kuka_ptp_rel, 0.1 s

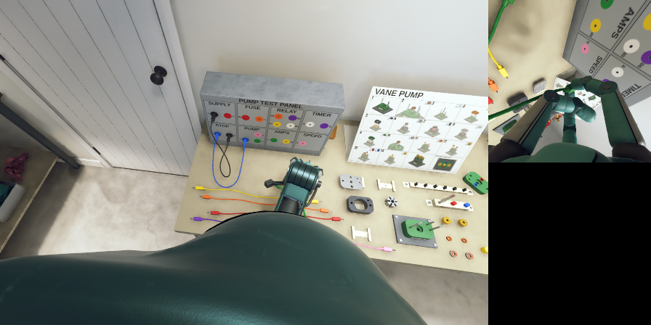R joints 6 0 118 -1 -105 4, 502 -57 1004, 79 -15 -59, 58 -11 81, 21, tips 0 30 106, 10 6 148, -13 7 150. Torso joints 811. Base. Head 18 61. Camera 93 21 1688, 47 15 -87, 32 -95 0

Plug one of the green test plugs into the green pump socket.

PTP_REL {A1 -3.03, A2 0.39, A3 -2.24, A4 -0.18, A5 1.49, A6 0.65}
GRIP(5.6)
